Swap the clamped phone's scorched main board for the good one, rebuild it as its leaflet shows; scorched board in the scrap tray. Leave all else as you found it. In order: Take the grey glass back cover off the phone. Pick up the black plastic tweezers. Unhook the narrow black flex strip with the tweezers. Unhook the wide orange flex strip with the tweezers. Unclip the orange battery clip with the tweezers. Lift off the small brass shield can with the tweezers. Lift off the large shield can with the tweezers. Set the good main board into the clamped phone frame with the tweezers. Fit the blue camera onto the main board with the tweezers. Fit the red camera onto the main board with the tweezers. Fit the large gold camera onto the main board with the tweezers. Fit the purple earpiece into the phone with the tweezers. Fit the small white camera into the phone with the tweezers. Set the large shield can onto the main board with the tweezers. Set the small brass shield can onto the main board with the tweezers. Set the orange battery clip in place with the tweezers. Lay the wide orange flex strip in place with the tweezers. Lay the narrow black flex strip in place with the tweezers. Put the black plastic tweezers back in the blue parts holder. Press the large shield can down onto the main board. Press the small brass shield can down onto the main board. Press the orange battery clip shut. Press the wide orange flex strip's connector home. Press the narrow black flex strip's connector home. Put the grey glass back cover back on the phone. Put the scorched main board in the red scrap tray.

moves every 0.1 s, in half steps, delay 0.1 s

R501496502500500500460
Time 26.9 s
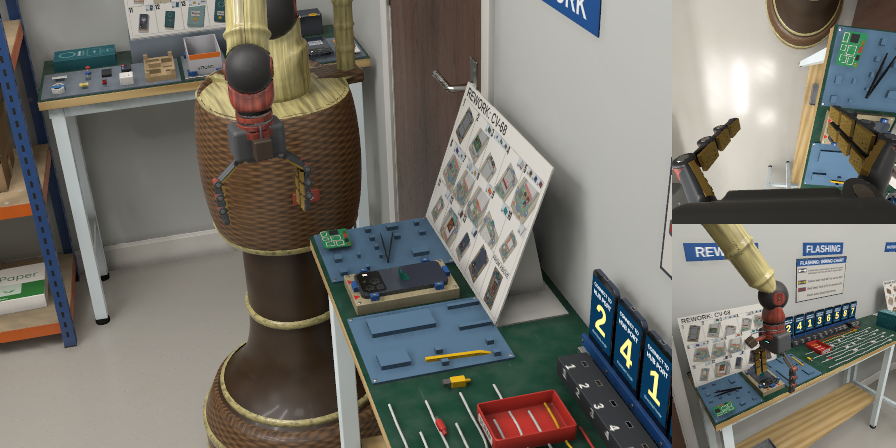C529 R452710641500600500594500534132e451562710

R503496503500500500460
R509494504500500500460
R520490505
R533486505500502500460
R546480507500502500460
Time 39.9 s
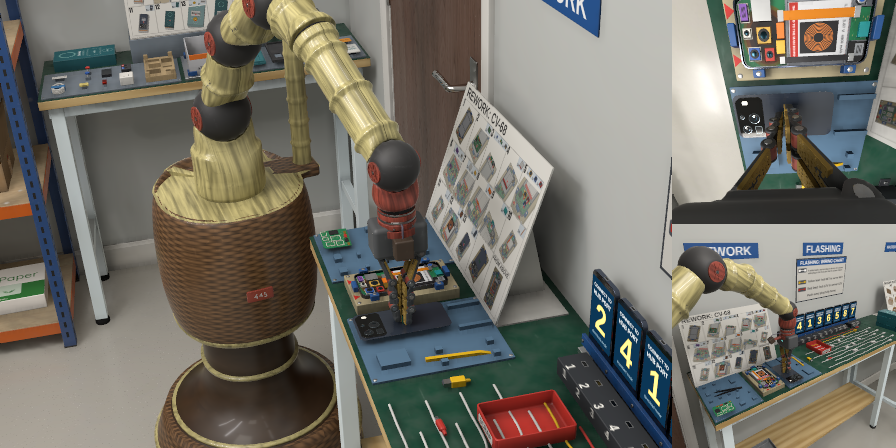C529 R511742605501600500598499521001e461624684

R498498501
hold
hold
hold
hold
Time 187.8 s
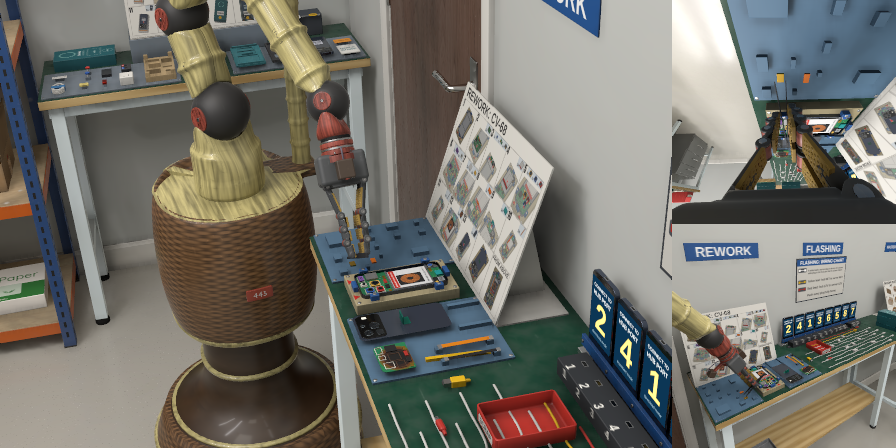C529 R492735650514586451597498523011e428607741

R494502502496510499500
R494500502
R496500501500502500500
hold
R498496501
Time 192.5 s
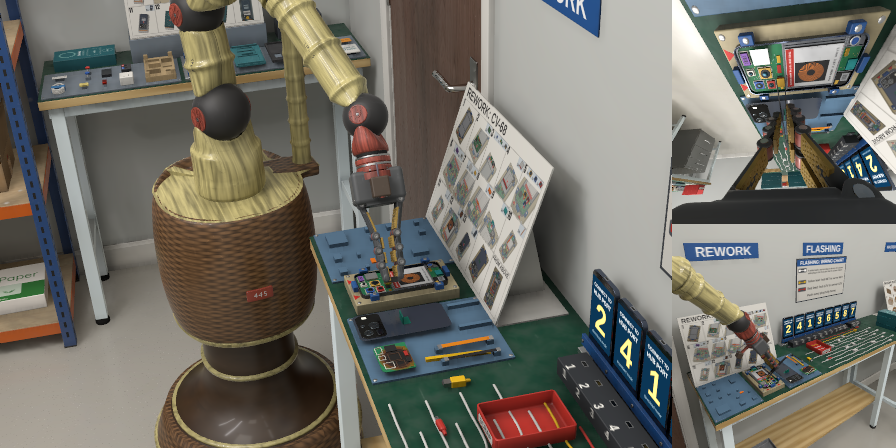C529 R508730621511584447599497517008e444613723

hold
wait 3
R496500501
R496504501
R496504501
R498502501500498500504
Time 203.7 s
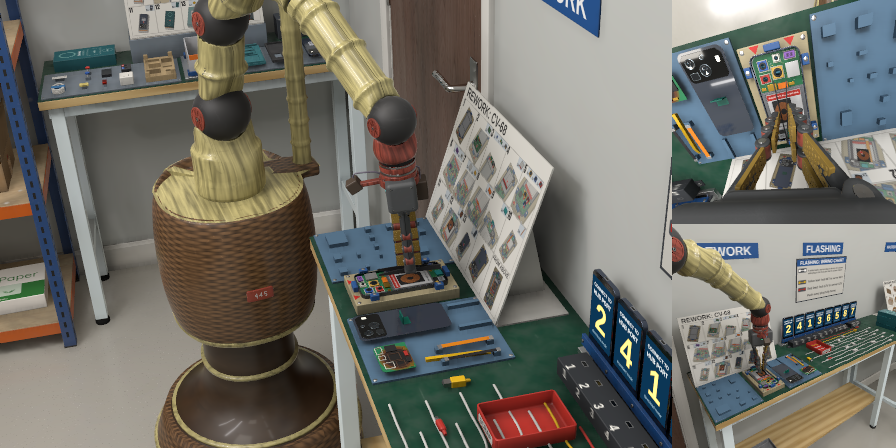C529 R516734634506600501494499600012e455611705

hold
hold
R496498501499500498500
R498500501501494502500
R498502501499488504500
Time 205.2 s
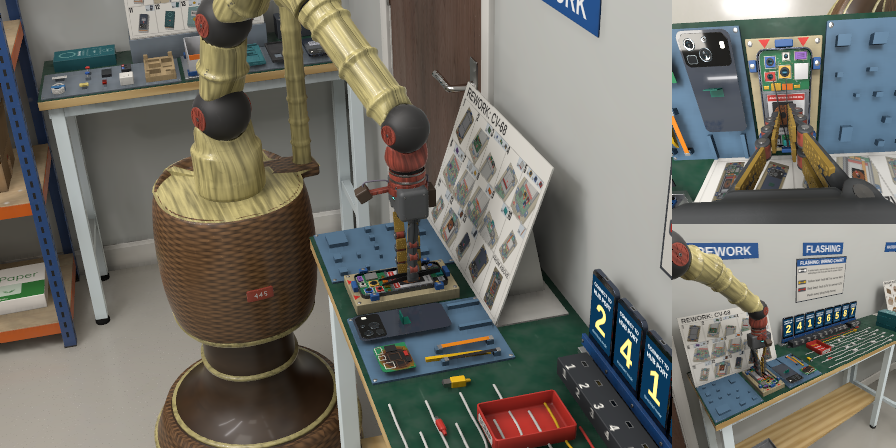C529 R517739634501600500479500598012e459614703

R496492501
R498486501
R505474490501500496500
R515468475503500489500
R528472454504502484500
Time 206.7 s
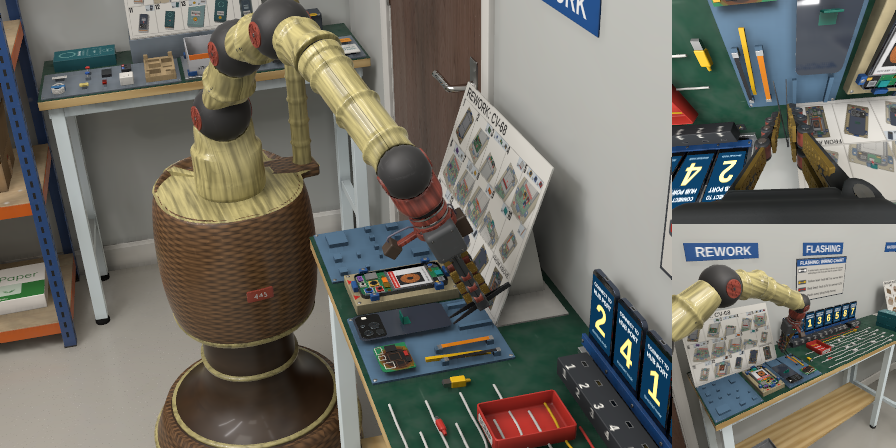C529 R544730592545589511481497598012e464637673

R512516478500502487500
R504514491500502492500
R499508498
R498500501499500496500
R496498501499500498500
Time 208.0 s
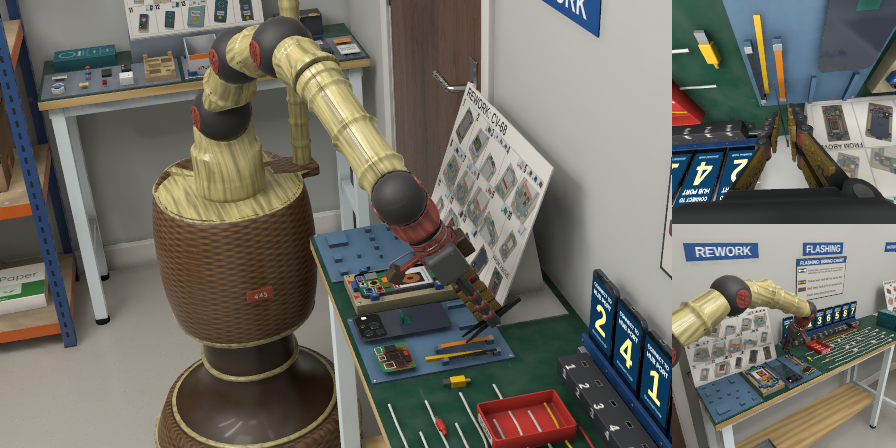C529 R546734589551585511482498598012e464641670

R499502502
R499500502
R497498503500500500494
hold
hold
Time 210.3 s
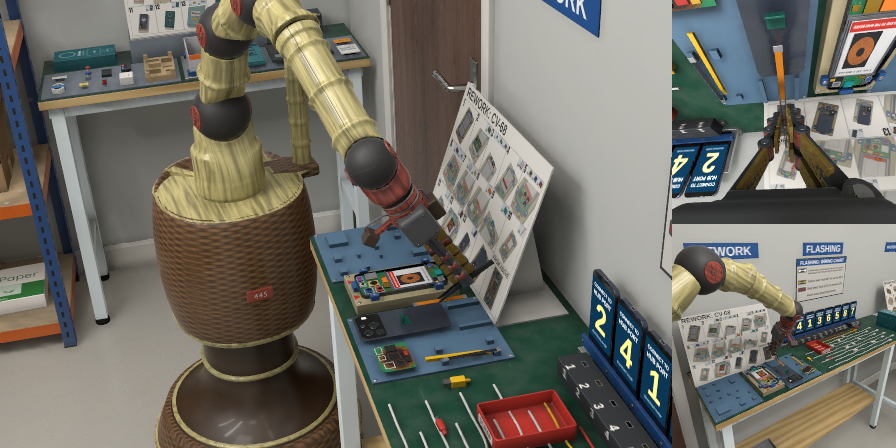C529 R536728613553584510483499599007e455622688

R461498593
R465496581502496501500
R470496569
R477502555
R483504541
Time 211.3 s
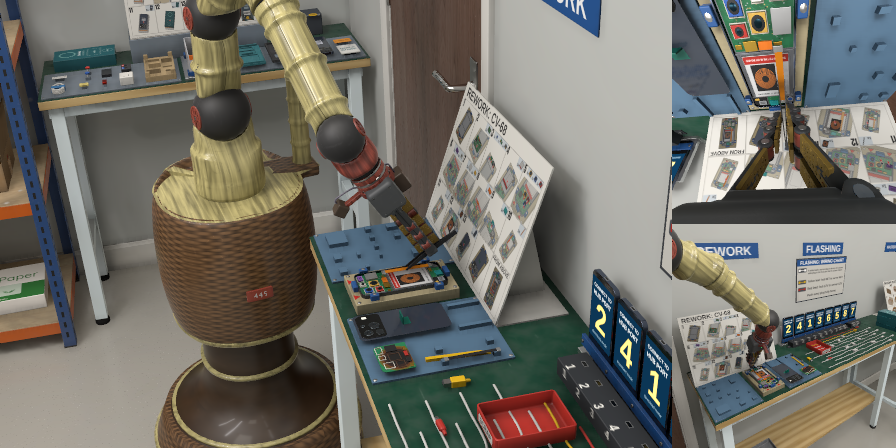C529 R525730641552585512481498598007e446611707

hold
hold
hold
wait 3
R497500503491500498500
R495502506486500496500
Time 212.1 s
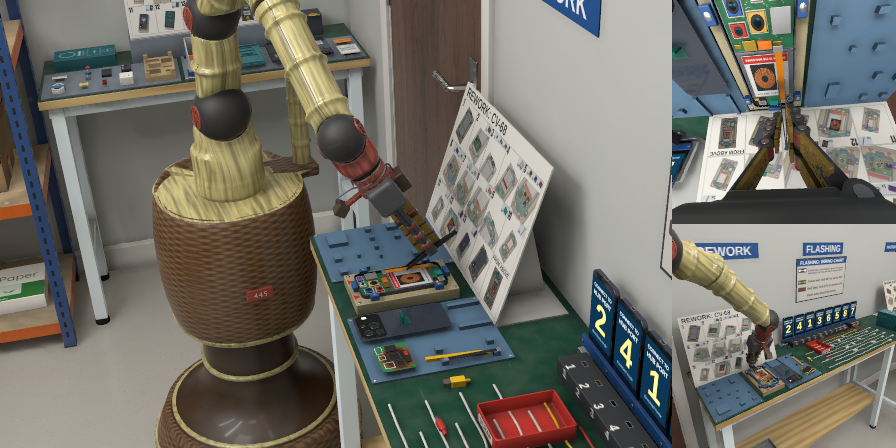C529 R525730641552585512481498598007e446611707

R495502506489500497500
R497502503496500499505
hold
hold
hold
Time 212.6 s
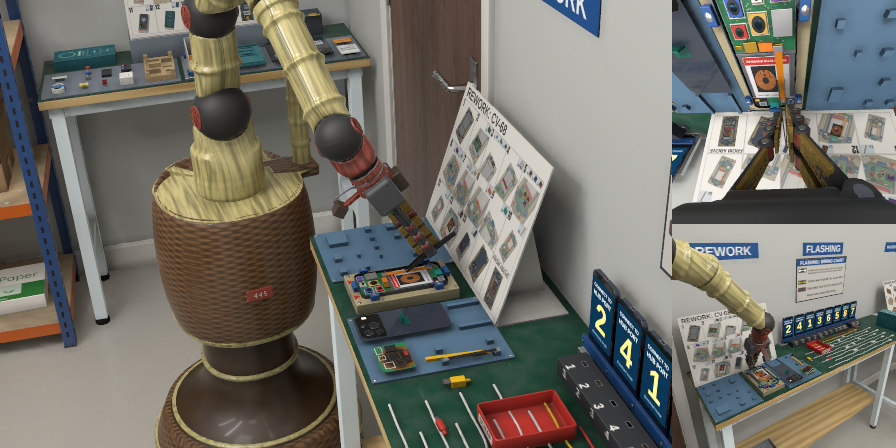C529 R525732642553584506481505598007e445610710

hold
hold
hold
hold
hold
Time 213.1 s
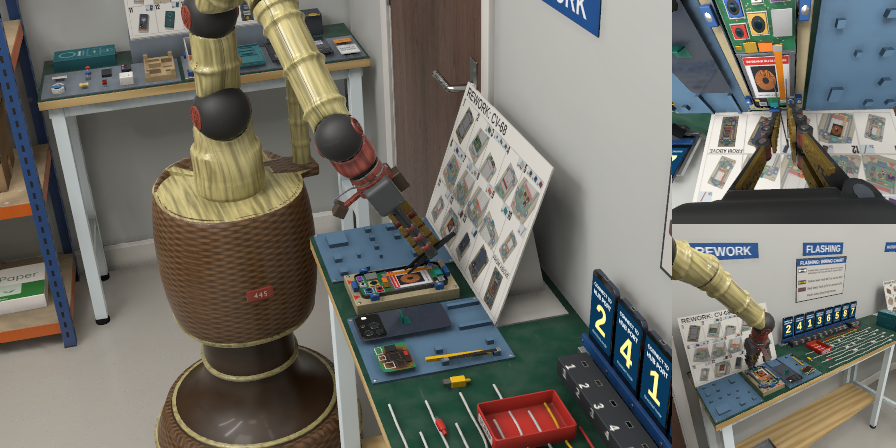C529 R525732642553584506481505598012e445610710

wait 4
R498490501
R499484498
R505482480
R513486459502500499500
R521492437
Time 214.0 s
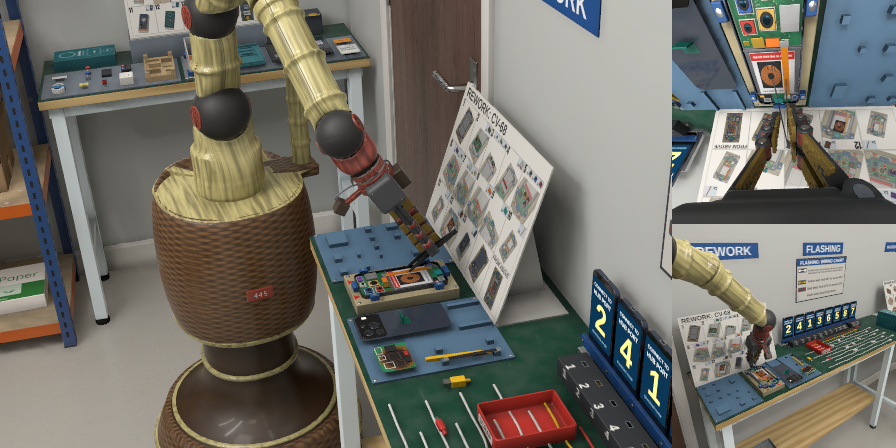C529 R526729639553584506481505598012e445610709

R528496419502500499500
R534496404502500499500
R537496398502500499500
R537496393501502498500
R539496393501502498500
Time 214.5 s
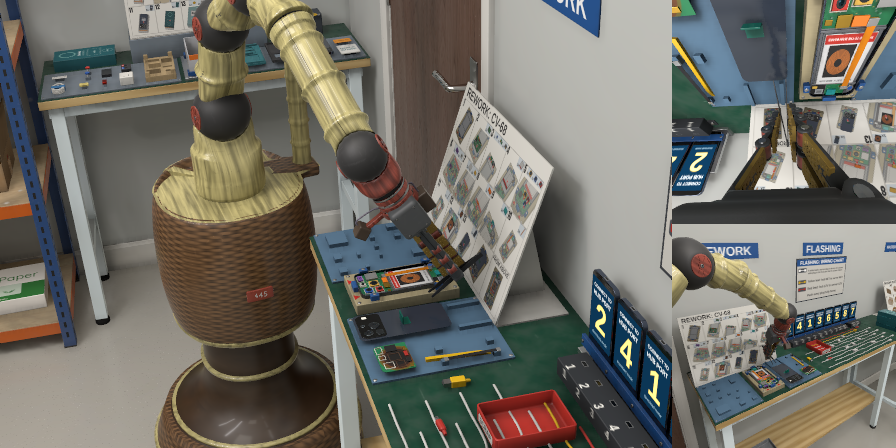C529 R535729614553585509481501598012e453619692

R537496393501502498500
R536496396501500498500
R532500409501500498500
R526504426
R520510446499502498500
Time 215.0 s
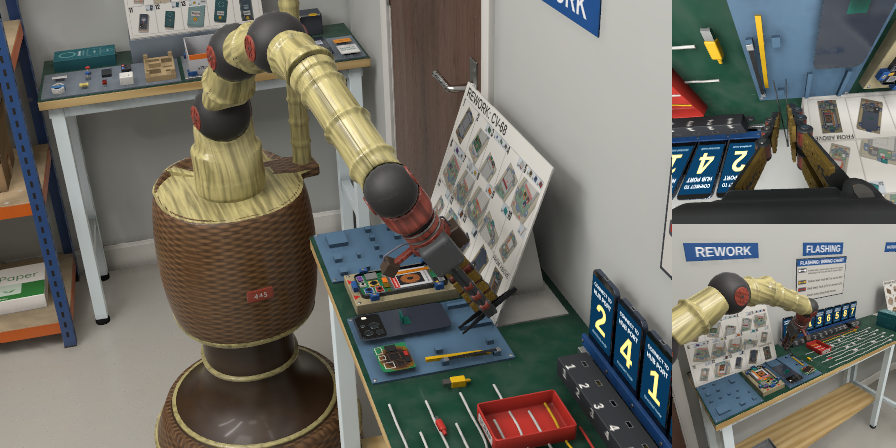C529 R545730587553584512480498598012e462639671

R513514465
R505516482
R500508494
R498502501
hold
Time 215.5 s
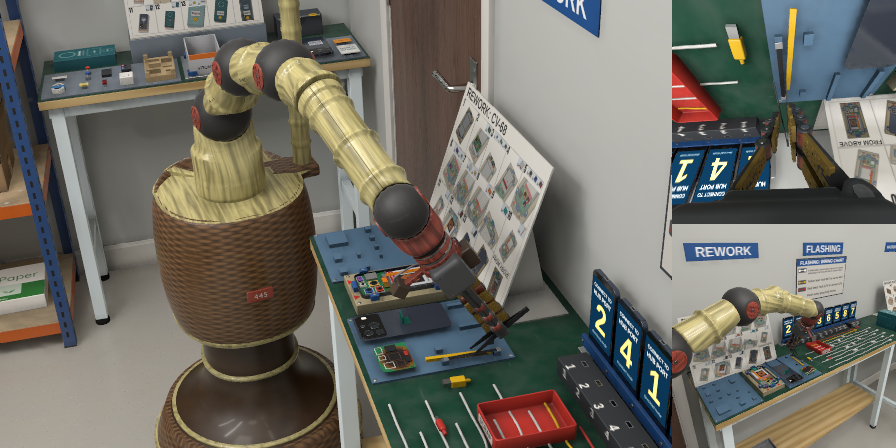C529 R548734580553584512481498598012e465649664

hold
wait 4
R497498503
R497502503499500502500
R499502502
R499502502
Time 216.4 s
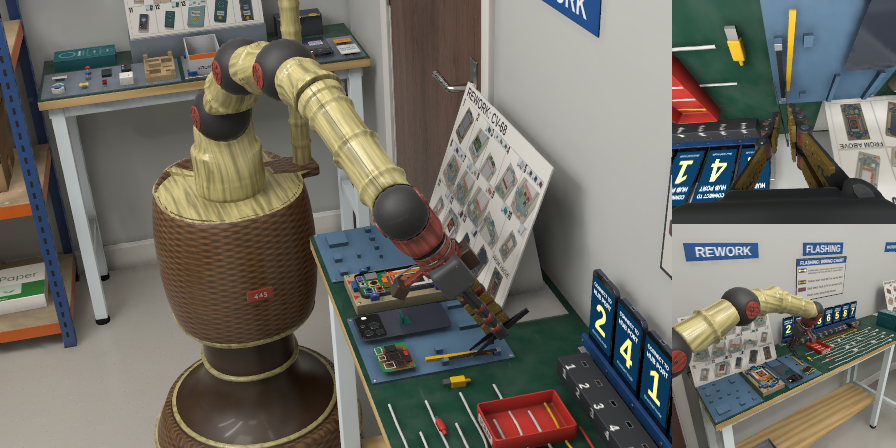C529 R548735580553584511481499598012e465649664

hold
hold
R499494502500500500494
hold
hold
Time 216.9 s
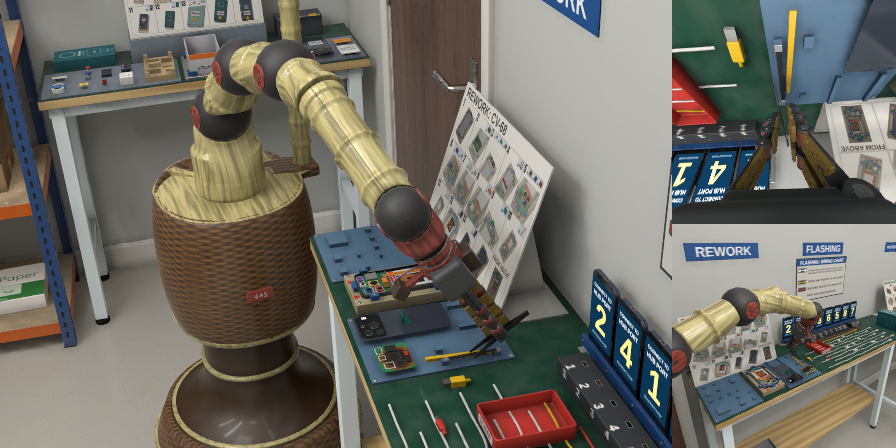C529 R548735580552585511481499598012e465650664

hold
R496496501
hold
hold
hold
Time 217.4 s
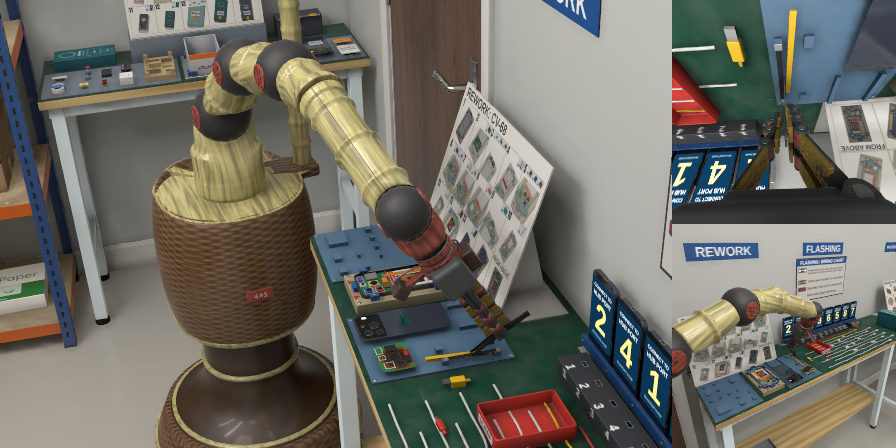C529 R548735580552585511481499598006e465650664

R497492503
R497486503499500498508
R495476510
R489468520500500500500
R481466541
R472474562
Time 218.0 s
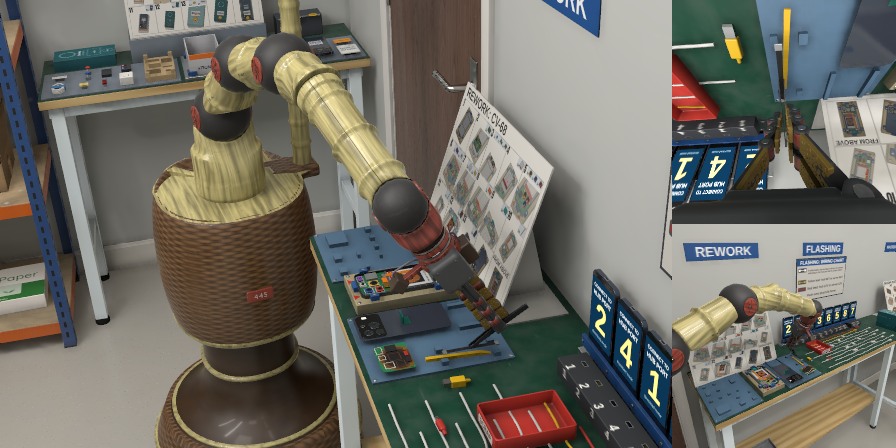C529 R547732582553584511482499598006e464646666

R467482579
R461488588
R461494593
R461496593
R460496591
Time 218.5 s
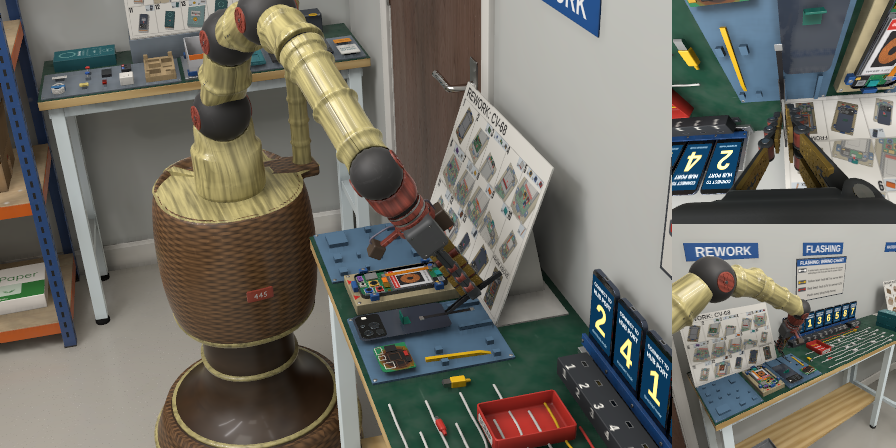C529 R539728603553584510482500598006e457627682

R461498587
R464496577
R469498565
R477500550
R484504538
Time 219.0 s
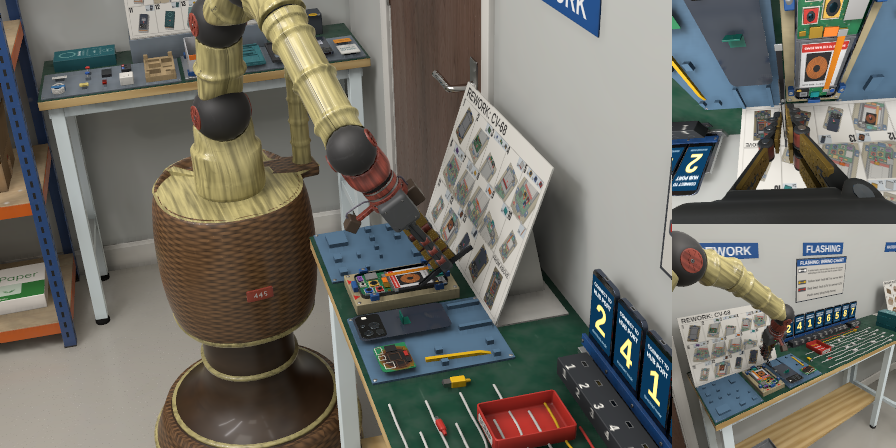C529 R529728624553584510482500598006e450616697

R490506522
R495504510
R497502503
hold
hold
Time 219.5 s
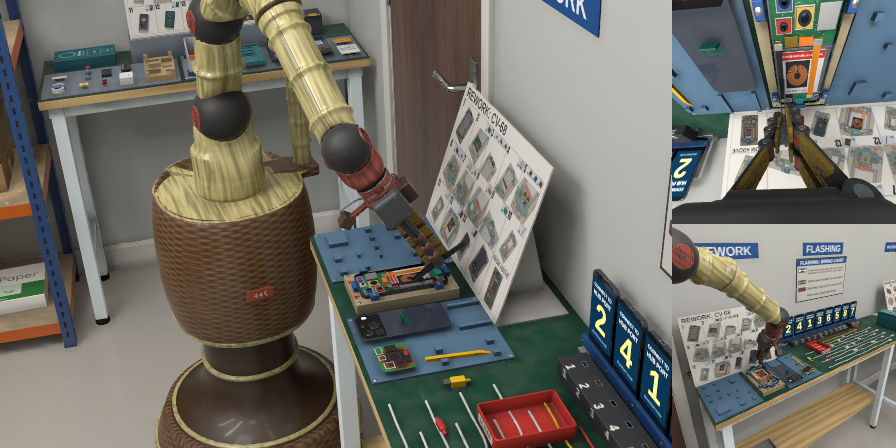C529 R527730630553584511481499598006e448615700

hold
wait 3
R499498504493500498500
R498500507487498498500
R498500507
R497500503498500499510
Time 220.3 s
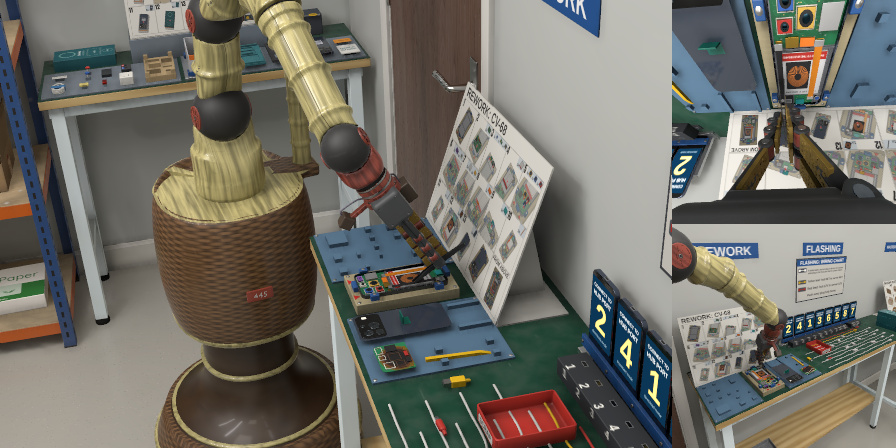C529 R528731630553584507481504598006e448614702

R498502501499500498506
hold
hold
hold
hold
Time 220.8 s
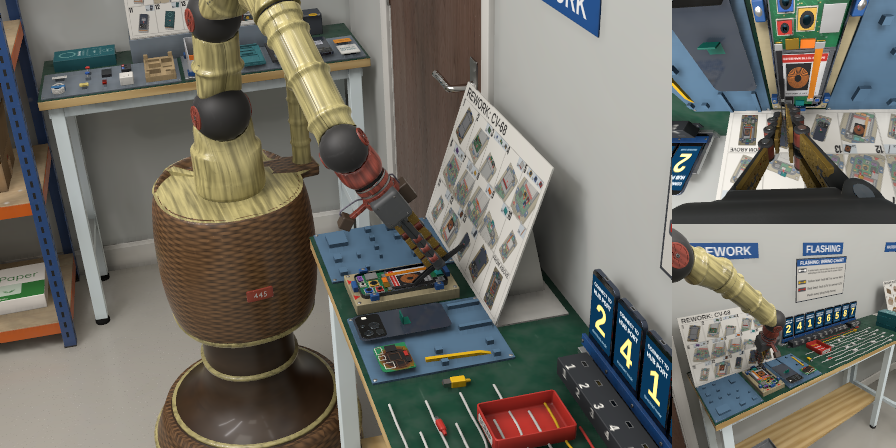C529 R528731631554584506481505598008e448614702

hold
hold
R496496501
hold
hold
R498496501
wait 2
R498490501
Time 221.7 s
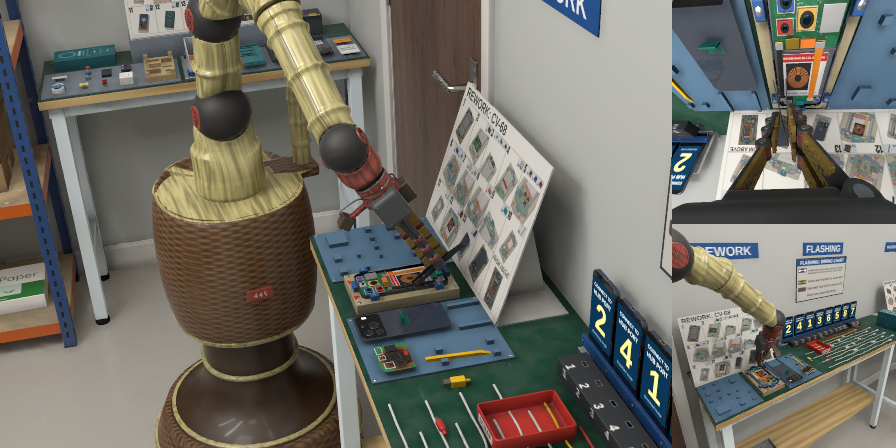C529 R527731631554584506481505598012e448614702

R497486503501504502500
R491488513499512504500
R486492523500524506500
R480494533499536511500
R478494540500544515500
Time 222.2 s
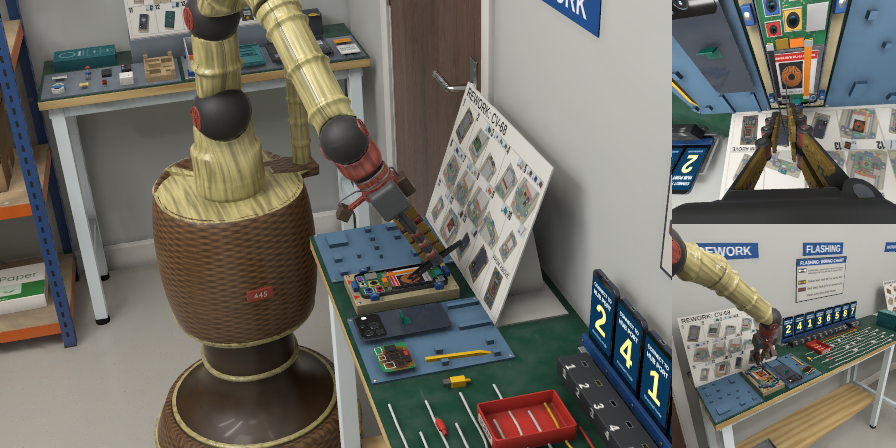C529 R526730633552585501490505599012e446611707

R478496546503550516500
R476498547505554517500
R476498545507554517500
R476498545509552516500
R476500545511552516500
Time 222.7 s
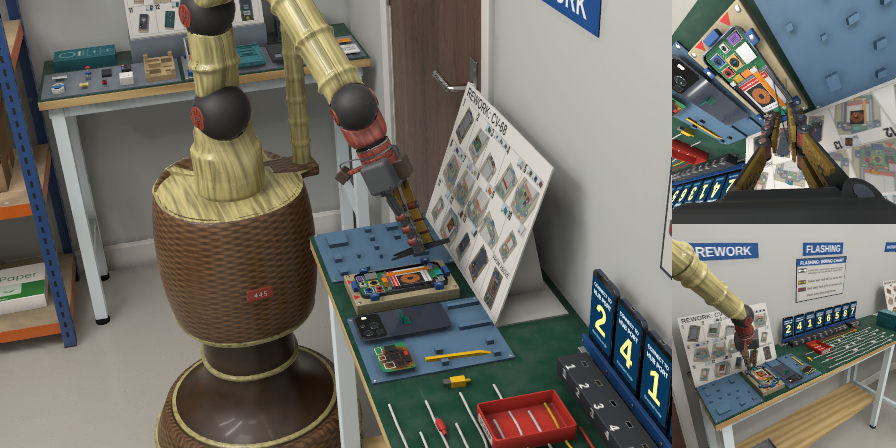C529 R520730646533593482540504592012e443602723

R476500545511554516500
R476502545512558513500
R474504547514560513500
R472508546518560511500
R471512544517560509500
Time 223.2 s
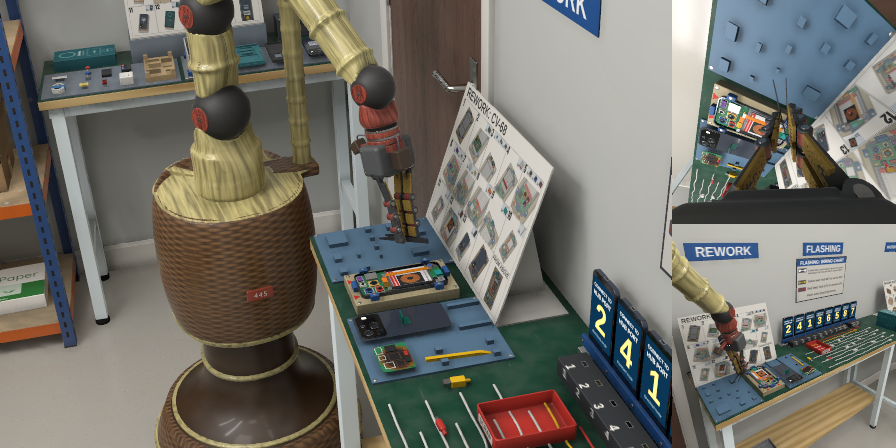C529 R514731657514597480577502564012e444600727

R473518541519558507500
R474524539520556505500
R480526531518552503500
R485528521515546502500
R491528511512534499500
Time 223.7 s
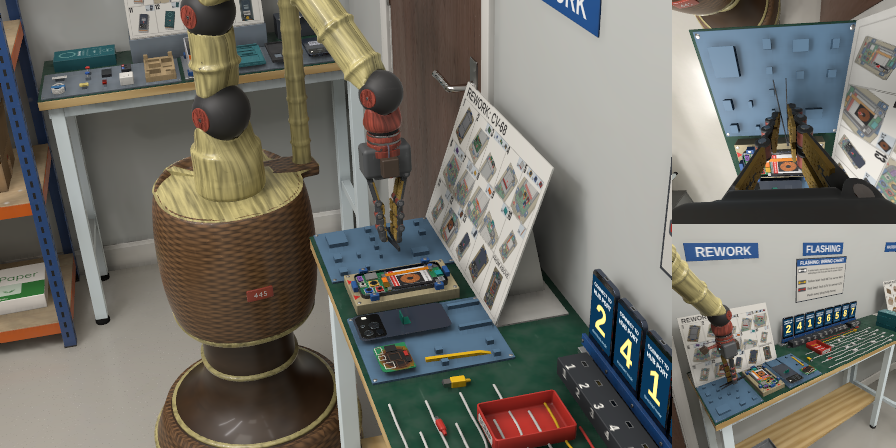C529 R508737667501600493599500516012e447601726

R495530504508520498500
R498524501504510499500
R498514501
R497504503500500500507
R497500503
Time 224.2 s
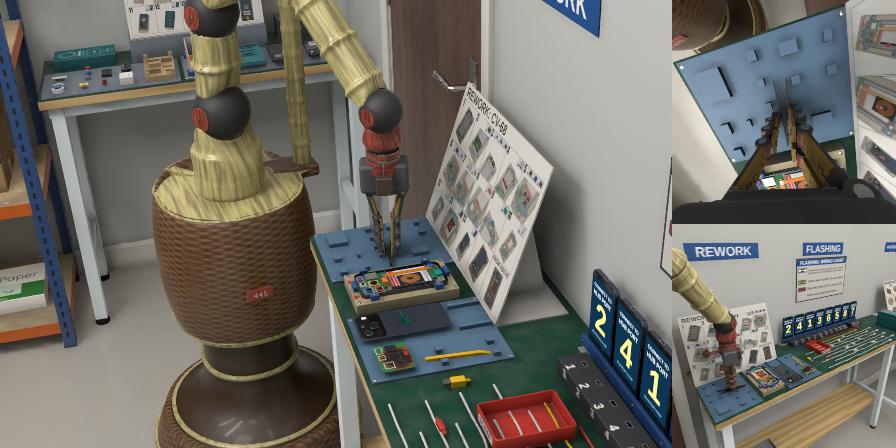C529 R508744668501600500600499498012e451604721

hold
hold
hold
hold
hold
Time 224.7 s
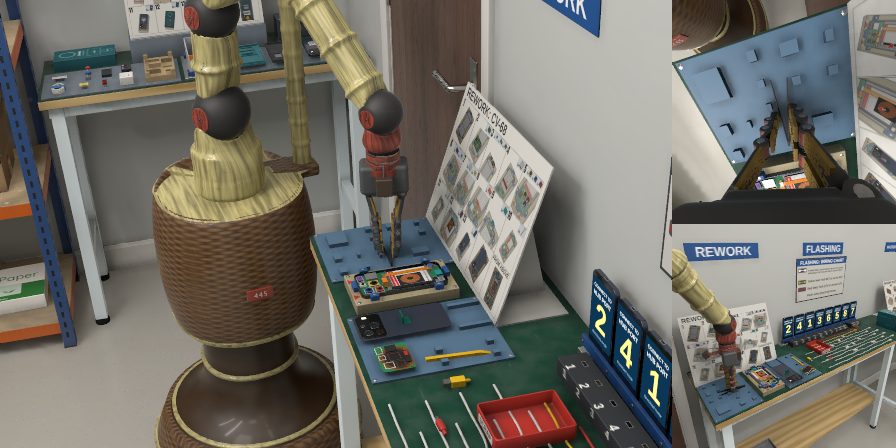C529 R507745668500600500600500498018e451604721

hold
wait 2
R498492501
R498484501
R497472497499498498500
R495462489499494496500
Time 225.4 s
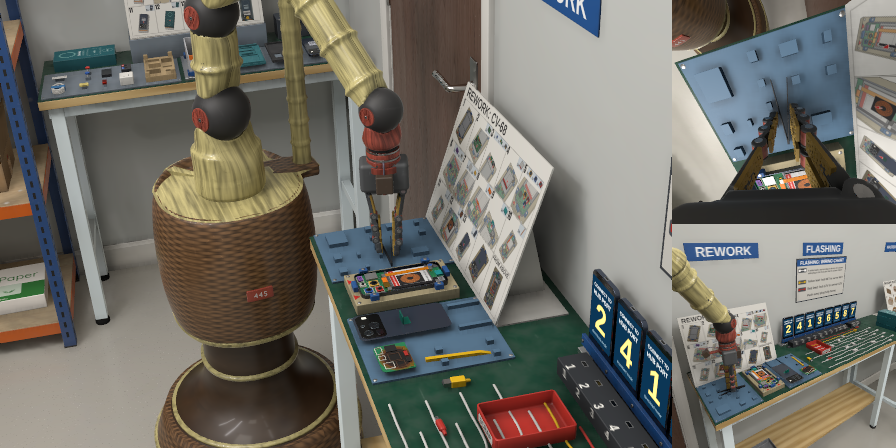C529 R507742668501600500600499499019e450603722

R492458467500490494500
R487464441502488491500
R483476422501484489500
R485486413500482487500
R485492419501484489500
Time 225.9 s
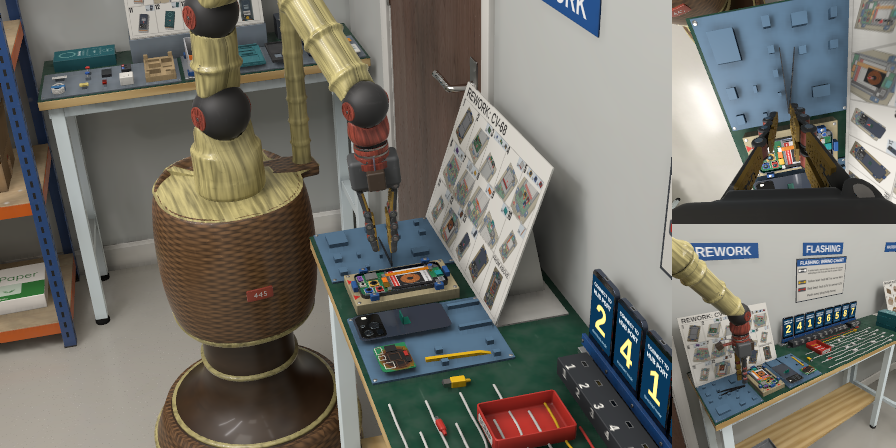C529 R505735654508600501599492510019e446602719

R486496431499488490500
R489502449498490492500
R492506465498492494500
R494508481
R496506493499498498500
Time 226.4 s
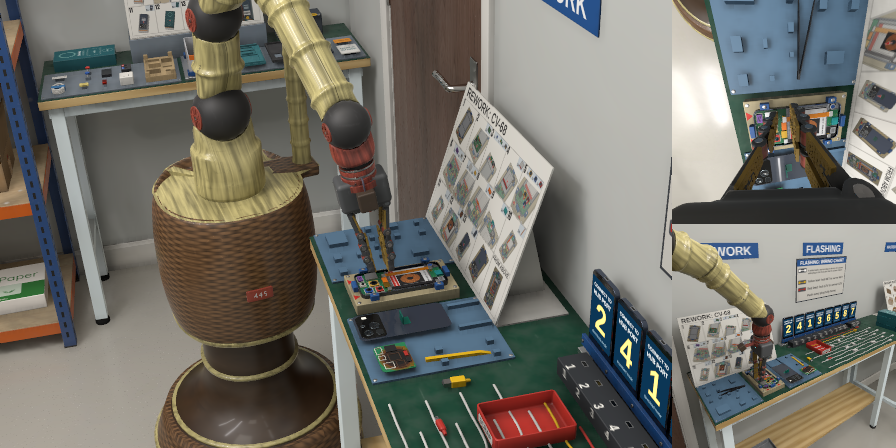C529 R502736639516599503597484520019e446606709

hold
hold
hold
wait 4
R496498501
R496502501
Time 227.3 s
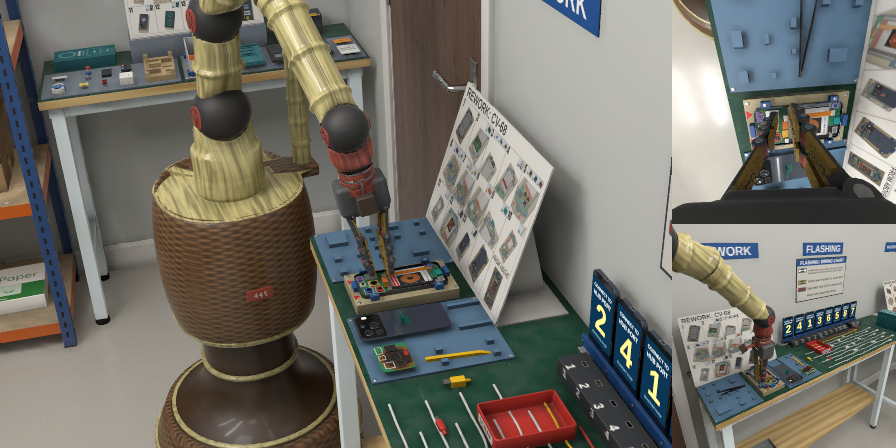C529 R502737638516599503597484520019e447606708

R498506501
R498506501
R497506503
R497510503500498500500
R497512505
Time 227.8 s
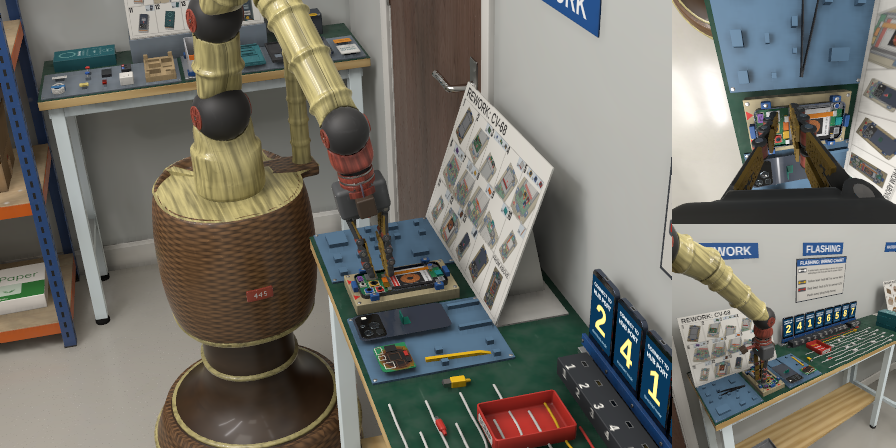C529 R502738638516599503597484520019e447607708

R497516505
R497518505
R497518505
hold
R499510504
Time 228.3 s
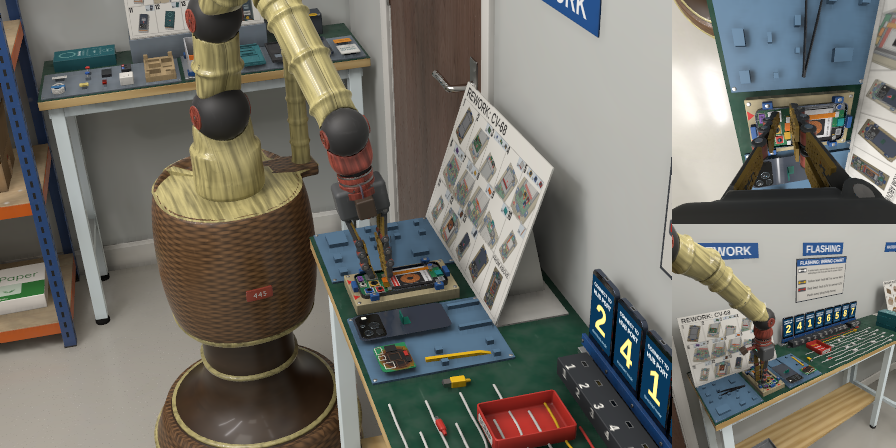C529 R502739638515599502596485521019e447607707

R501500504
R503492503
R501486504
R499486502
hold
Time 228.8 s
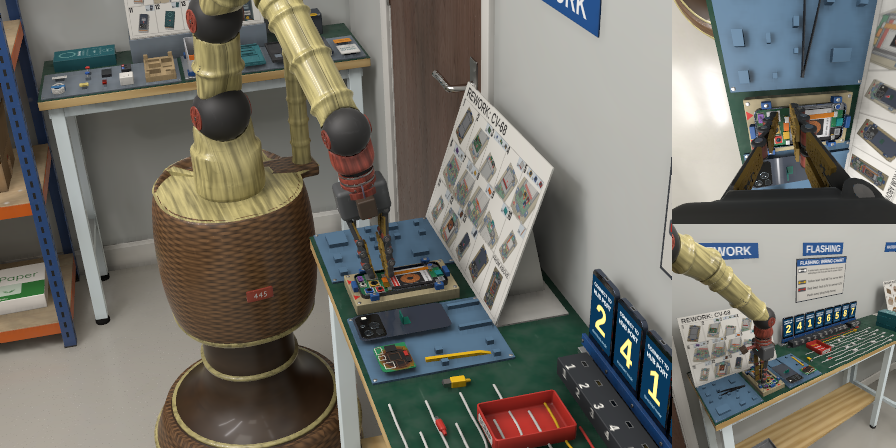C529 R502738638515599503596484521019e447607708

hold
R498496501
hold
R501494498
R504492493
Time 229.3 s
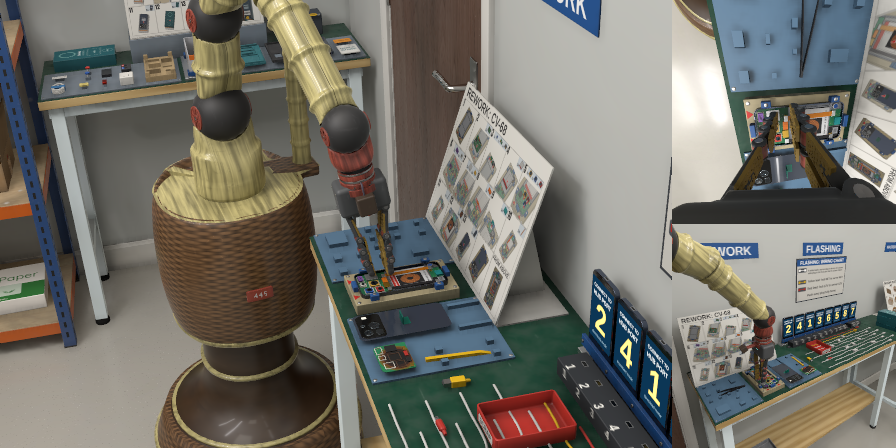C529 R502737638516599503596484521019e447607708

R513494481
R523496470
R526498467
R523498472
R513498481
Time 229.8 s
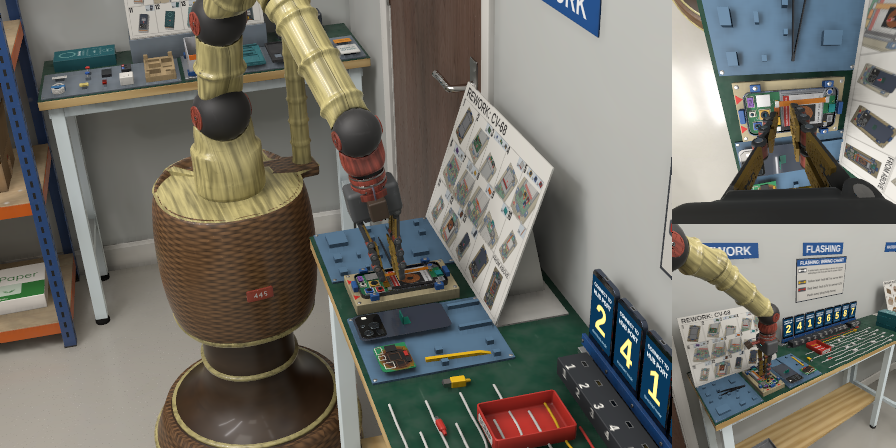C529 R508737631515599504596484521019e451610702

R506500492
R499502498
R498504501
R498506501
R499506502
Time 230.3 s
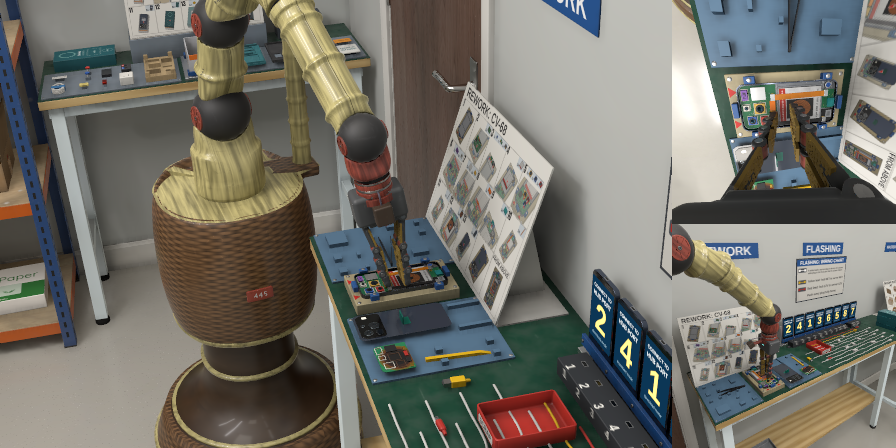C529 R509738629516599503596484521019e452611701

R497510503
R497512503
R497516505
R497518505
R497518505
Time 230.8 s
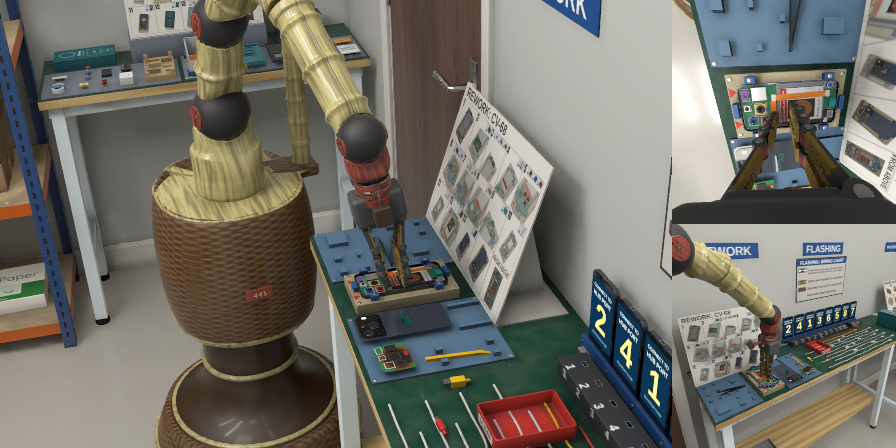C529 R509738629515599502596484521019e452611701

hold
R501510504
R503502503
R503492503
R503486503
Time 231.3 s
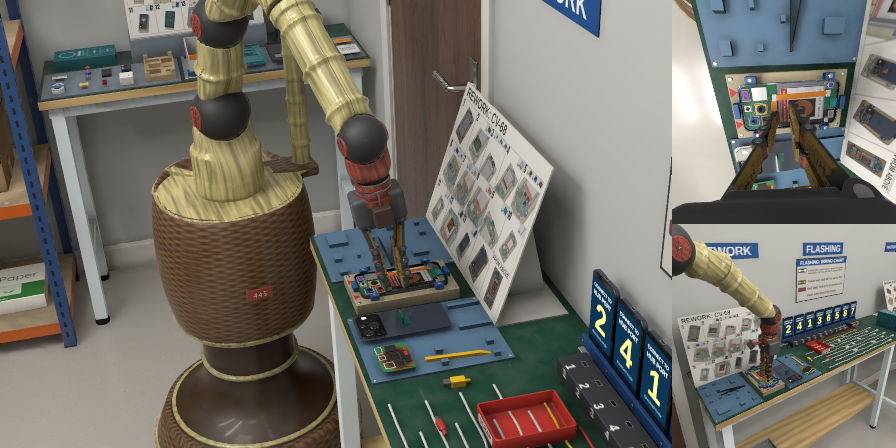C529 R509738629515599503597485521019e452611701

R499486502
hold
hold
hold
R499496502
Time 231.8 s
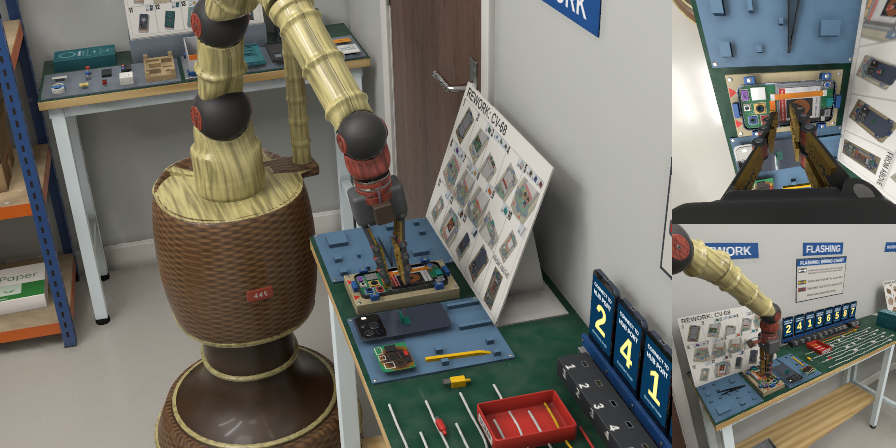C529 R509737630516599503596484521019e451610702

R498494507
R495494518
R493496525
R495498520
R496500509
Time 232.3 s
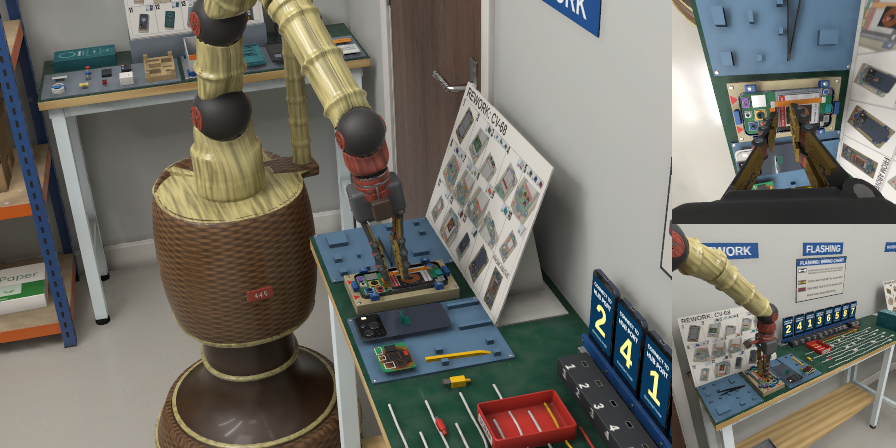C529 R509736633516599503596484521019e450609704

R497504503
R496506501
R497506503
R497506503
R497510503
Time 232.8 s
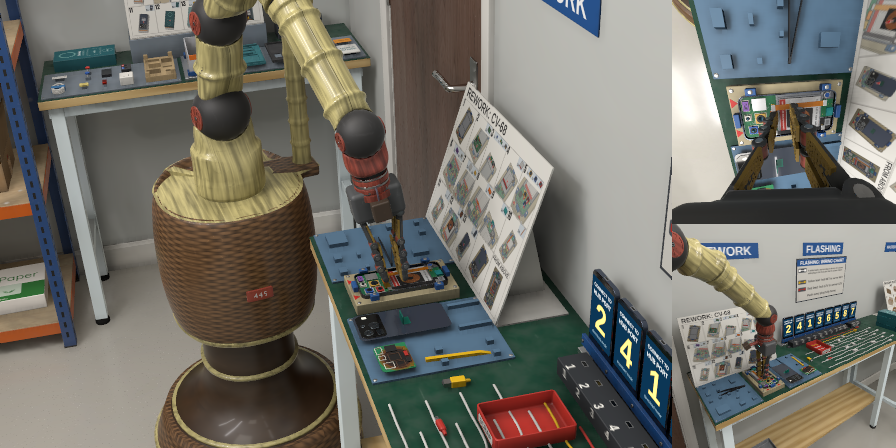C529 R508738634516599503596484521019e450609704

R497512505
R497516505
R497518505
R499518504
R500518506
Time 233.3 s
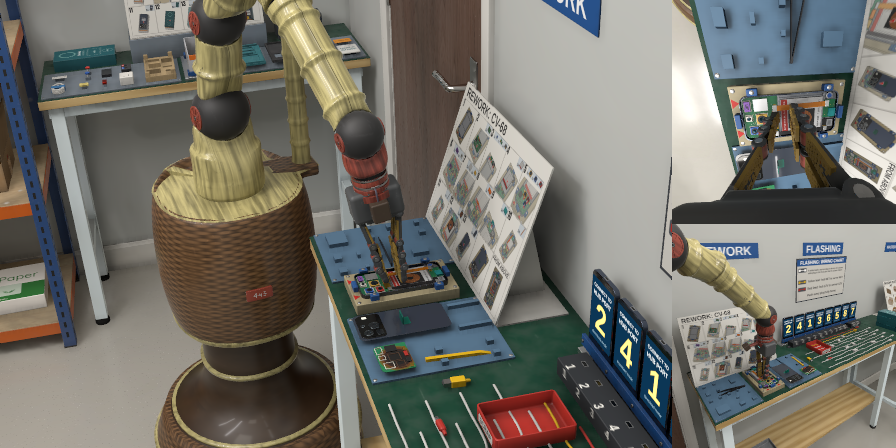C529 R508738634515599502596484521019e451610704

R502510506
R503502503
R503494503
R501488502
R500488500
